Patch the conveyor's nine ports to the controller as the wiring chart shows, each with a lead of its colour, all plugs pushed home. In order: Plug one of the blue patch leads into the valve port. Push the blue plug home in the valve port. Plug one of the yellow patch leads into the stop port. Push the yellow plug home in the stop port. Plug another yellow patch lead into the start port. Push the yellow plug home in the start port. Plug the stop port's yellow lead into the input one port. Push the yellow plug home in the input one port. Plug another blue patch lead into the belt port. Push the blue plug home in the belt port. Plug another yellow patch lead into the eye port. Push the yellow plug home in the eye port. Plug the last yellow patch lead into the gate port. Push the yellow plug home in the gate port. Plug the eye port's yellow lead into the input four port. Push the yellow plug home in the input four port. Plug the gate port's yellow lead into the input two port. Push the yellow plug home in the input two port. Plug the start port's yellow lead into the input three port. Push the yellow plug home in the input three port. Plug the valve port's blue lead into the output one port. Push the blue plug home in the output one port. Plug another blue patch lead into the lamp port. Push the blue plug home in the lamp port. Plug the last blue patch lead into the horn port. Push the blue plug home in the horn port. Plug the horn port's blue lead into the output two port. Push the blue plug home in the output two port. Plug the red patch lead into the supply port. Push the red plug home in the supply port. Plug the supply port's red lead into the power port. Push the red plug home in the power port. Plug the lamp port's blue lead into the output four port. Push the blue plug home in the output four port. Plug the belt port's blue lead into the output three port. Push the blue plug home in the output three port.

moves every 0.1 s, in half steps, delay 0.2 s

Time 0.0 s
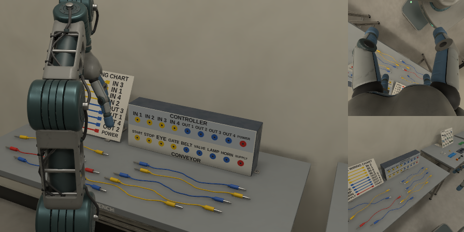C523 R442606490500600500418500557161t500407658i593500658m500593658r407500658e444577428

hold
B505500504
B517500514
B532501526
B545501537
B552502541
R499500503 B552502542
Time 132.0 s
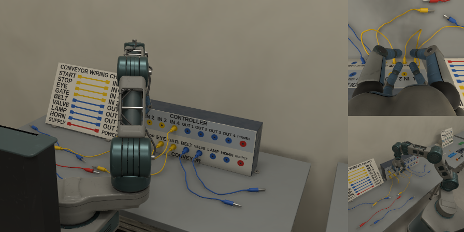C523 R465662617500600501466499594034t500474657i527500657m500526657r474500658e470594544

R468494429
R474496444
R484498468
hold
hold
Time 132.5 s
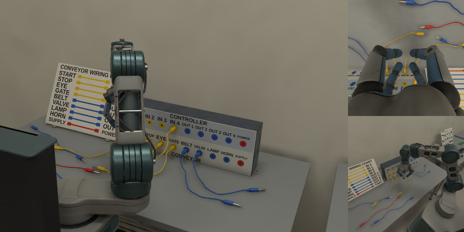C523 R455660596500600501466499594034t500474657i527500657m500526657r474500658e468586525

hold
R492512501498484501500
R484524504498466501500e493514509
R478534505500452500500
R476538504500444500500
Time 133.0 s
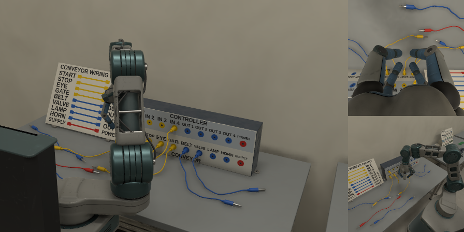C523 R454660595500600500462500593034t500474657i527500657m500526657r474500658e467585525

R472546505500436500500
R469552509500430500500
R464554507500424500500
R464556507500420500500
R464554508502422499500
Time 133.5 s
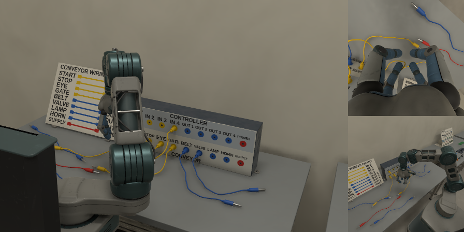C523 R447672597500600499420500560034t500474657i527500657m500526657r474500658e464589529

R468552507503428501500
R470546506501436502500e484520520
R476540504500444500500
R479532502500452500500
R482526503500462500500
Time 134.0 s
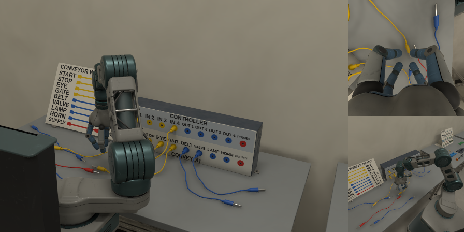C523 R438686599500600500400500497034t500474657i527500657m500526657r474500658e460592536

R491514504500478500500
hold
hold
R520528490503502501500
R535556481
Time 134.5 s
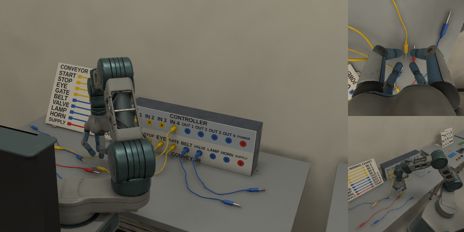C523 R435691599500600499405500469034t500474657i527500657m500526657r474500658e457595539

R535564479501502502500
R523556488
R512546493502502499500
R506532498
R501518497
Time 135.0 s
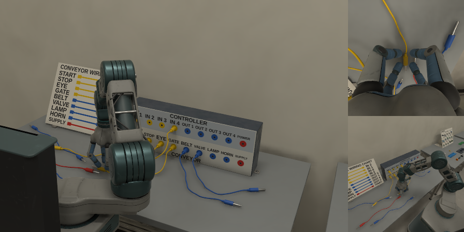C523 R441703596499600500405499470034t500474657i527500657m500526657r474500658e459597539

R500506500500500500500
R500500500
hold
Rm500493501r507500501
hold
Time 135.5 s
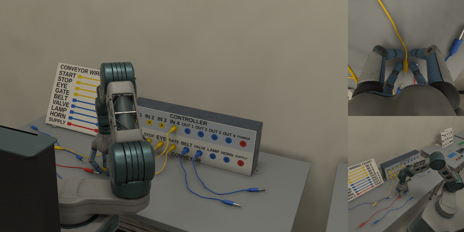C523 R442708595500600501405500470034t500474657i527500657m500526657r474500658e459599540

Rm500493500r507500500
Rm500491499r509500499
Rm500491498r510500498
Rm500490498r511500497
Rm500488496r514500495
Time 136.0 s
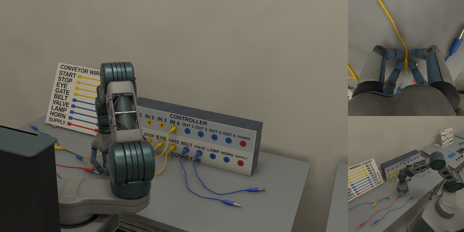C523 R441707596500600501405500470028t500474657i527500657m500520659r480500659e459598540

Rm500485493r515500493
hold
hold
R502496499e500502496
R502488499e501502491
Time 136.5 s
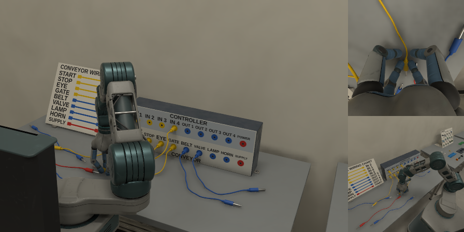C523 R441707596500600501405500470027t500474657i527500657m500519660r481500660e459598540

R500476500
R499464498
R500454500
R500452500
R501468502
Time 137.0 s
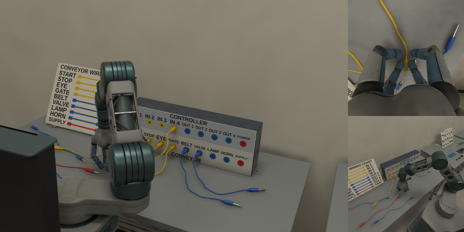C523 R442701595500600501405500470027t500474657i527500657m500519660r481500660e459597538

hold
R500500500
hold
R506500498
R537502489
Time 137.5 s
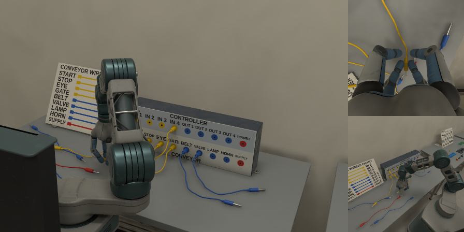C523 R442696596500600501405500470027t500474657i527500657m500519660r481500660e460594536

R574502475
R595492458
R590478447500504500500
R546466450500518500500
R498458464500534500500e501480450
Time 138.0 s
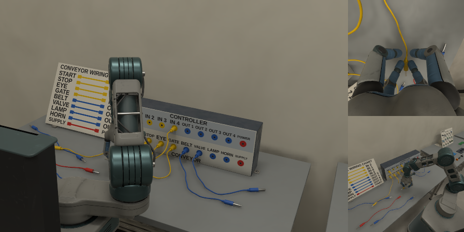C523 R457695589500600501404500471027t500474657i527500657m500519660r481500660e466592530

R470444480498550501500e491488463
R468434496498560501500
R485432530498570501500
R500438563498578501500
R516452584498582501500
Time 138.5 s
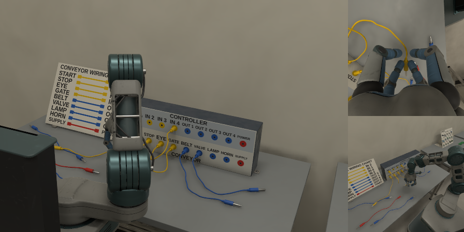C523 R456681583500600501401499511027t500474657i527500657m500519660r481500660e467586518

R525466591498582501500
R530476592498578501500
R531484589500574500500
R529492579502566499500e508532566
R524500568502556499500e505536559
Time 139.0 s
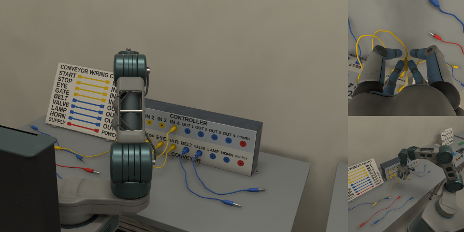C523 R461670605499600500433500574027t500473657i527500657m500519660r481500660e469590533

R524508562500540500500e506532556
R524514557500524500500
R522520552502510499500
R518520542
R511514526
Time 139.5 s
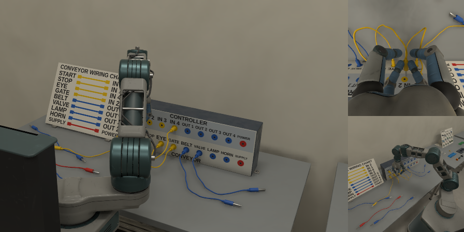C523 R468672622500600499466500594027t500474657i527500657m500519660r481500660e471598549

hold
hold
hold
hold
R506504500
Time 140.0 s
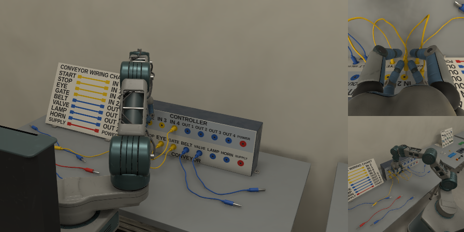C523 R470674627500600500466500594027t500473657i527500657m500519660r481500660e471601555

R511506500500502500500
R510506504
R506502510
R505500513
R507500512
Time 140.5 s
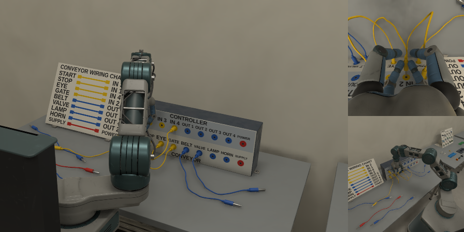C523 R472675627500600500467500594027t500473657i527500657m500519660r481500660e472602555

R506502508
R503500507
R504500509
R505500511
R505500513
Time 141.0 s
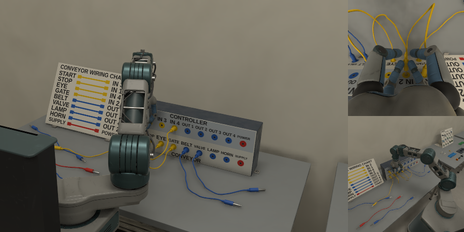C523 R473675630500600500467500594027t500474657i527500657m500519659r481500660e472603558

R506498515
R507500512
hold
hold
hold
